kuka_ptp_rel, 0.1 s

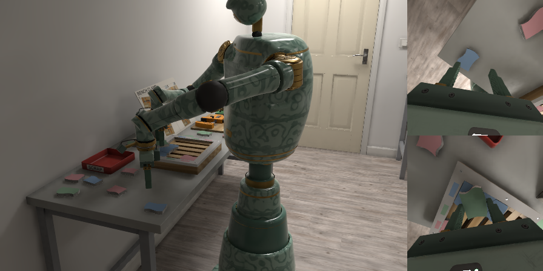R joints 27 42 -37 115 97 -131 89, 377 -257 100, 0 -2 -100, 6 -100 2, 51. L joints 89 23 -114 79 113 -76 68, 503 137 107, -1 0 -100, -17 -99 0, 65. Torso joints 439. Base. Camera 702 1379 708, -29 -90 -33, -95 31 -1

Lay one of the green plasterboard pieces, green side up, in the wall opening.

R: PTP_REL {A1 0.12, A2 -0.28, A3 -2.14, A4 1.94, A5 -0.66, A6 -0.01, A7 11.47}
R: GRIP(41.4)
L: PTP_REL {A1 0.03, A2 0.02, A3 0.00, A4 0.05, A5 0.00, A6 -0.01, A7 0.03}
